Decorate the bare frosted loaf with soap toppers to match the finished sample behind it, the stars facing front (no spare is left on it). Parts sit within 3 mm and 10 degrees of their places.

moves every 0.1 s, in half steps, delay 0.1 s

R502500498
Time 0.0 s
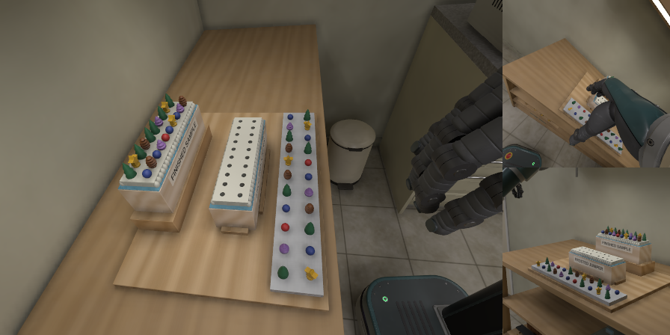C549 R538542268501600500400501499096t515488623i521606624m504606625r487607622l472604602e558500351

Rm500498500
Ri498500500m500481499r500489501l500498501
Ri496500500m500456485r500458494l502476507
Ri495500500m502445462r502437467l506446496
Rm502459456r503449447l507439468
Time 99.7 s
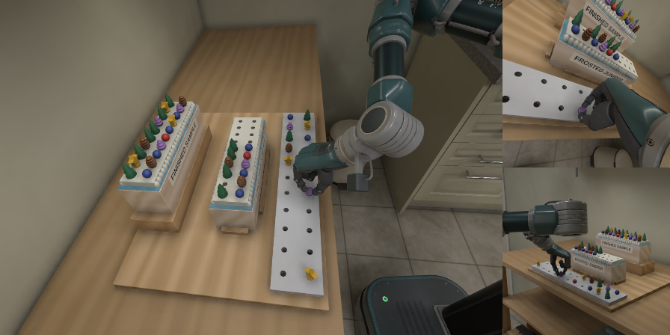C549 R518619330499600500411499546000t515536623i516554625m506543570r490540562l479540556e568548394

R502500498i502491497m500500497r500500497l500500498
Rm500500497r500500497l500500498
Rt500507498i501494498r500500498
Rt500502499i500498499m500500501r500500501l500500501
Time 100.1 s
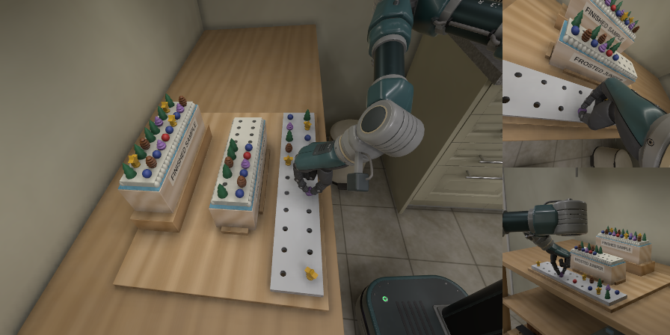C549 R518619330499600500411499547000t515536623i517554625m506544567r491540559l479540553e568548394

R504500501t500499500i499500500m500500502
Rt500498500i499501500
Rt500498500i500502500
Rt500498500i500503500
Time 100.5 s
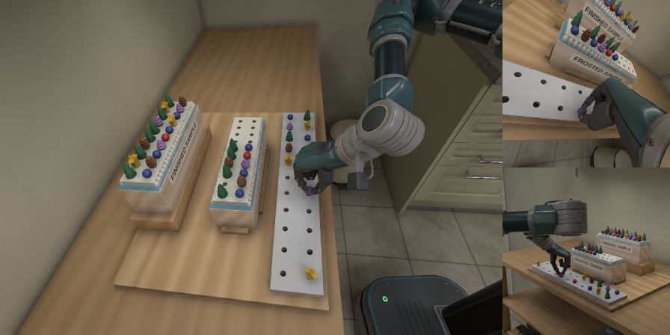C549 R518619331499600500411499546001t515533623i516556625m506544569r491540560l479540555e568548394

Rt500494500i499508500m500500501r500500501l500500501
Rt500492501i499512500m500500502r500500502l500500502
Rt500494501m500499503
Rt499498500i499505500m500499503r500500502l500500502
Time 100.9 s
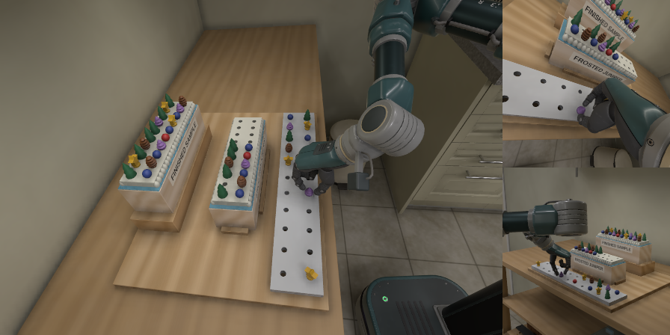C549 R518620331500600500411500547014t515526624i516567625m506543571r491540562l478540556e568549394

Rm500500502r500500502l500500502
Rm500500502
R503502496503500505500m500501502r500500502l500500502
R503504496505500509500
R503506496505500507500r499500502l501499501
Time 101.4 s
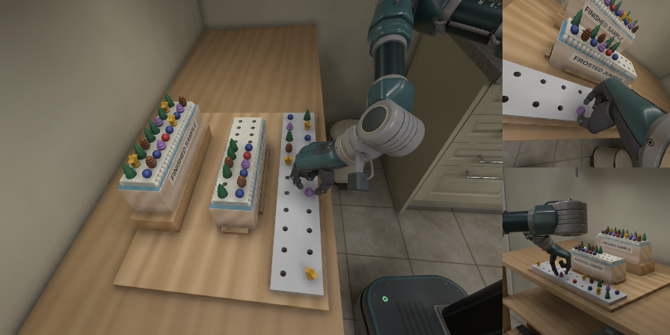C549 R518620331497600501412497546014t515527624i515568625m506543574r491540564l478540559e568549394

hold
R502502498
hold
Rt500503500i500496500
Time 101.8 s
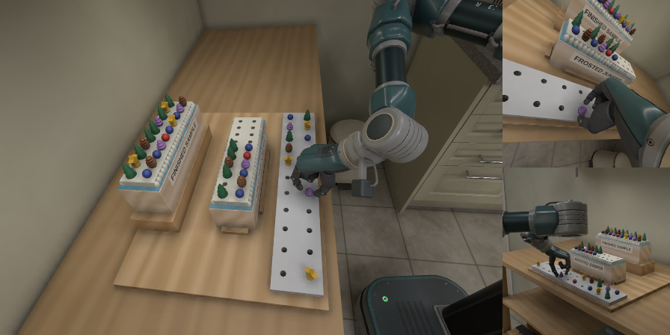C549 R518621331495600503412495546014t515527624i515568625m506544574r490540566l479539559e567549393

hold
Ri500496500
Rt500503500i500496500
Ri500496500
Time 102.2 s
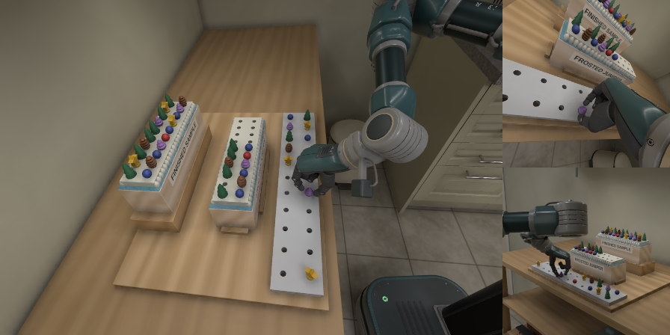C549 R518621331495600503412495546009t515530624i515564625m506544574r490540566l479539559e567549393

Ri500496500
Rt500502501i500495500
Rt500503500
Ri500495500
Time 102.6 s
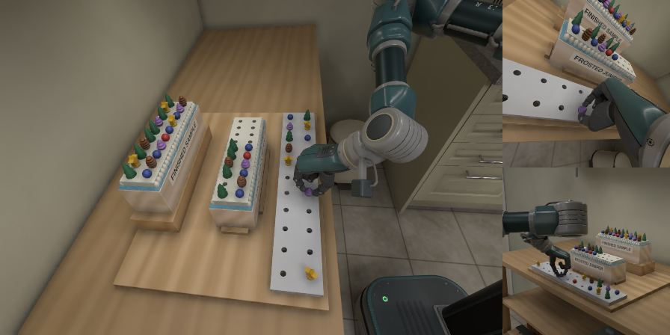C549 R518621331495600503412495546005t515532624i516559626m506544574r490540566l479539559e567549393

Ri501496499m500500499
Rt501505499i501494498m500500497r500500497l500500498
Ri501495498
R502498498t501508498i501494498m500500497r500500497l501500497
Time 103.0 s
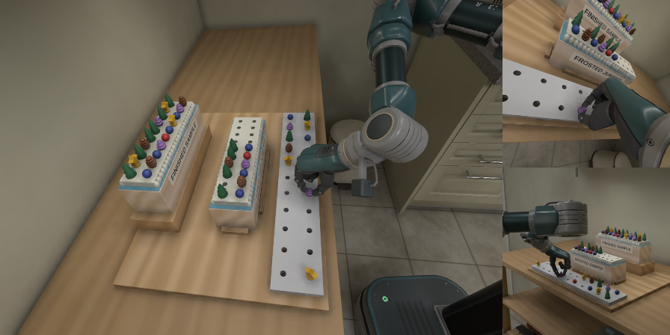C549 R518621331495600503412495546004t515532624i516557625m506544572r490540564l479539558e567549393

R502492498m500500497r500500497
Rm500500497l501501498
R503494496
Rm500500497r500501498l500501498
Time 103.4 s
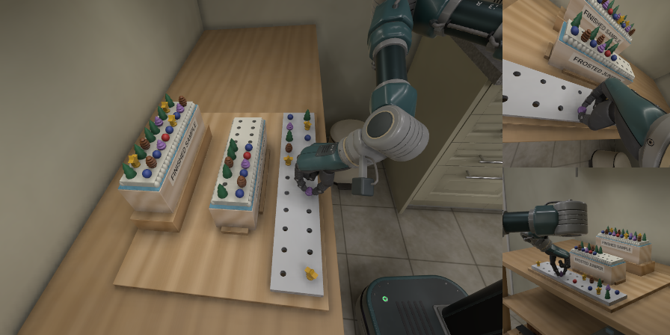C549 R518620331495600503412495546003t515533624i516558625m506544569r490540561l479540555e567549393

hold
hold
R502488498
R500476500r500501499
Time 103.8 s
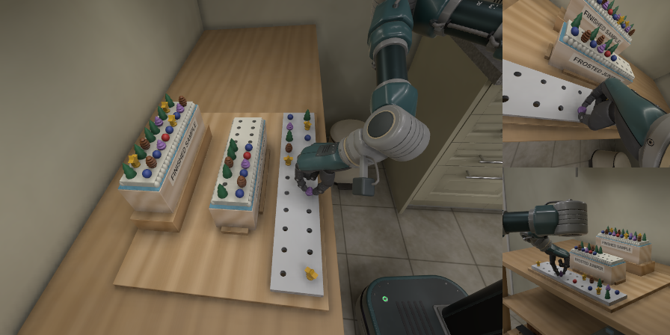C549 R518620331496600503412495546003t515533624i516558625m506544567r490540560l479540554e567549393

R494458503
R484442510500502500500
R464430523500504500500e521468509
R444426537500504500500
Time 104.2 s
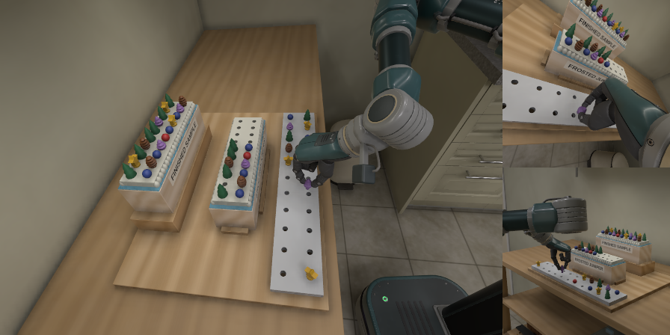C549 R515610332495600503412495547003t515533624i516558625m506544567r490541559l479540554e570544395

R431430545
R425440548500502500500
R420450551500504500500
R416456553500504502500
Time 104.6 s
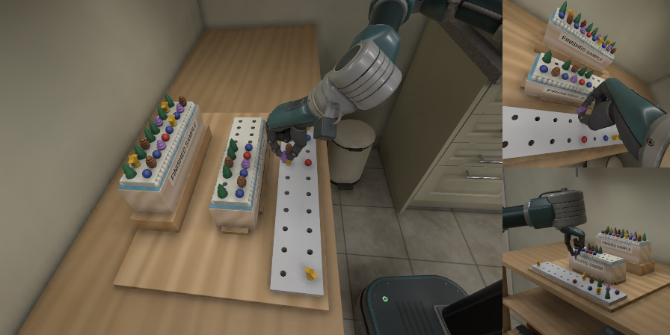C549 R500596342496600503413495549003t515533624i516558625m506544567r490541559l479540554e573540396

R416468555500504502500
R416480555
R431504543502502502500e482498487
R453524530502504502500
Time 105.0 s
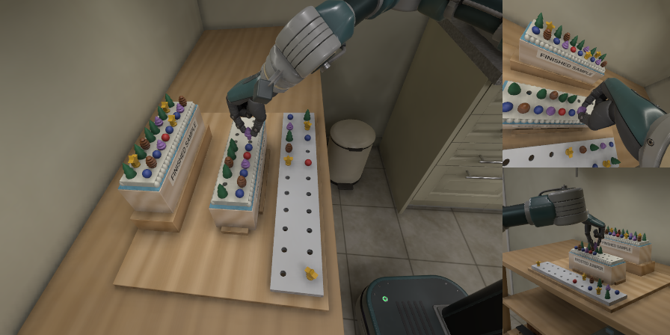C549 R482591354496600502414495551003t515533624i516558625m506544567r490541559l479540554e569539393

R478528513
R495524503
R502512498
R503502496500500500500
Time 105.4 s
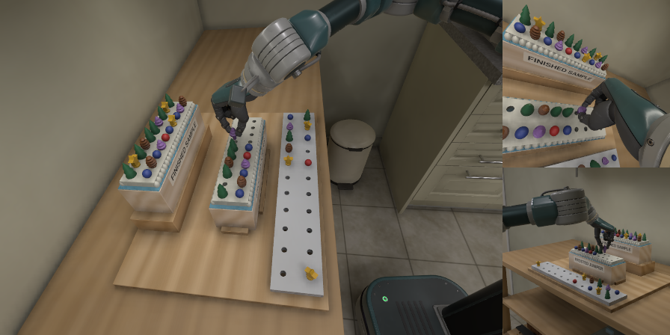C549 R477596357495600503415494552003t515533624i516558625m506544567r490541559l479540554e568541393

R503498496
hold
Rt502507498
R502500498
hold
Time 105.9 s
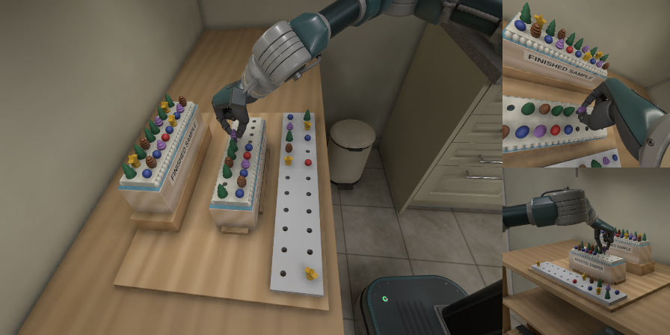C549 R477597357495600503415495552003t515533624i516558625m506544567r490541559l479540554e568541393

R502508500
R502514498
R502518498
R502514498
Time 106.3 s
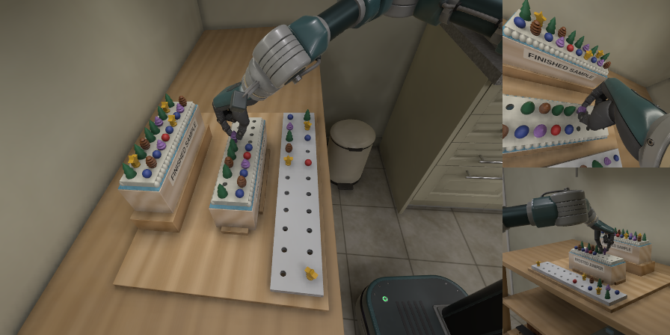C549 R477599357495600503415495553003t515533624i516558625m506544567r490541559l479540554e568542393

R502508498
hold
hold
hold
R503500496t501503499i500497499
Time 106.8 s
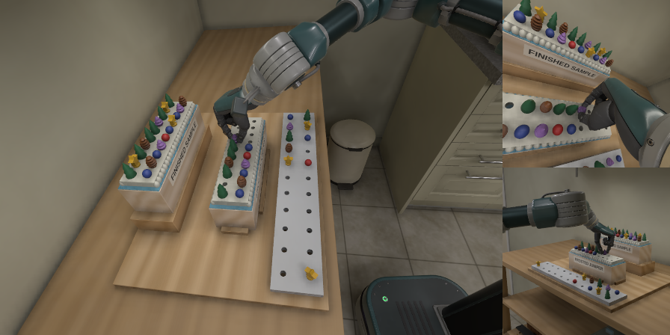C549 R477600358495600503415495552003t515533624i516558625m506544567r490541559l479540554e567542393

Rt500501500i500499500
R505498497t500499500i500501500
Rt500498500i500502500
R502492498t500498500i500502500
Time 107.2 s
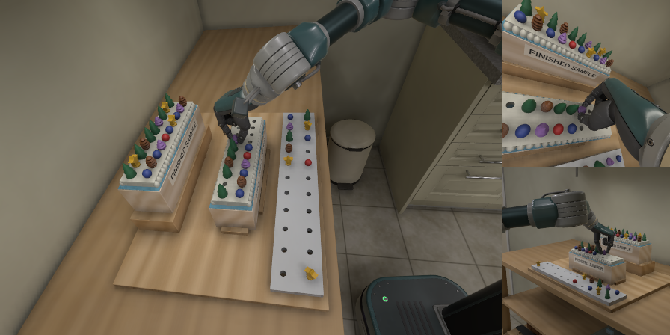C549 R477600357495600503415495552005t515531624i516559626m506544567r490541559l479540554e568542393

R504486499t500497500i500503500
R520480505t500495500i499508500m500500502r500500502l500500502
R541480512500498500500t500496500i499507500m500498504r500498503l500498503
R565486523500496500500r500498503
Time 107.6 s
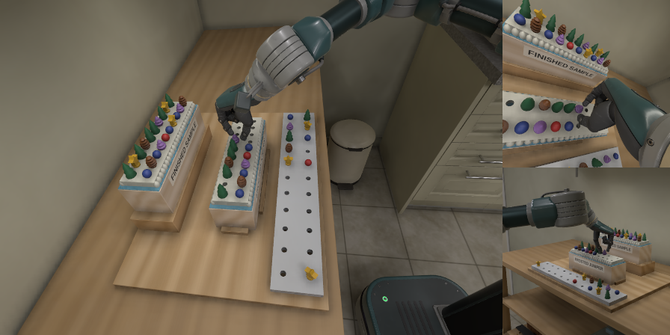C549 R481597359495600503415495552013t515527624i515566626m506543568r490541561l478540556e571542395

R582494532m500499504r500499503l501499503
R592504535500498500500l500501503
R592510535500496500500r500500502l501500502
R592516533m500501502r500500502l500500501
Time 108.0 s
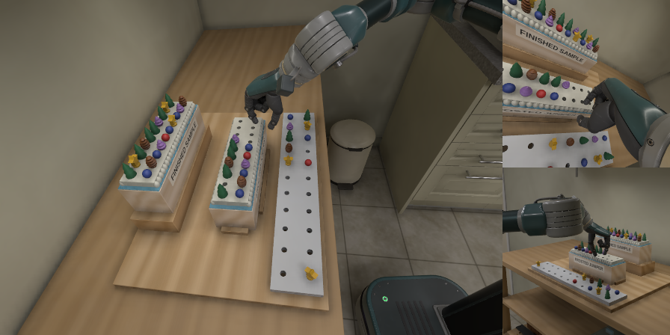C549 R499598366495600503414494550014t515526624i515568626m506542572r490539564l479539559e589546404

R590520533500498500500
R588528533500498498500r500501501
R583536530500496498500r500501501
R567544524
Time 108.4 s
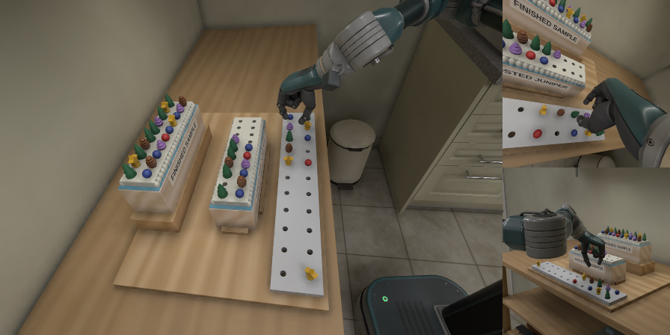C549 R517603373495600502412494548014t515526624i515568626m507543574r490540566l479539559e609554409

R546546517500496500500
R525536508
R510526501
R504514499
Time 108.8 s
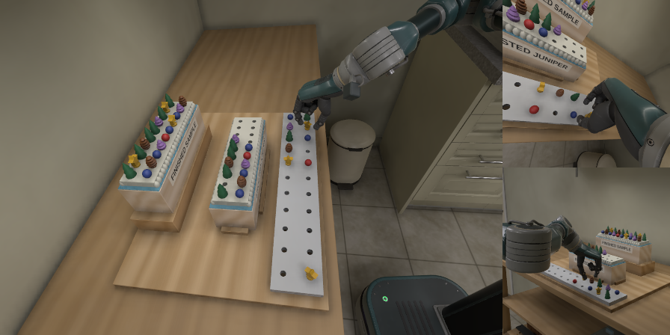C549 R524611376495600502412494547014t515526624i515568626m507543574r490540566l479539559e617557410

hold
hold
hold
R500514498
R500530498
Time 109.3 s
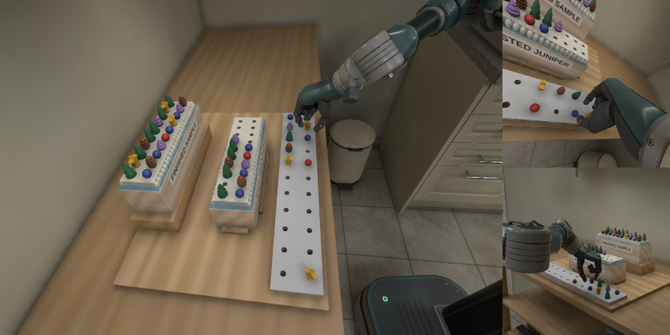C549 R524612376495600502412494547014t515526624i515568626m507543574r490540566l479539559e617557410

R500538498
R503536496
R503524496
R502512498
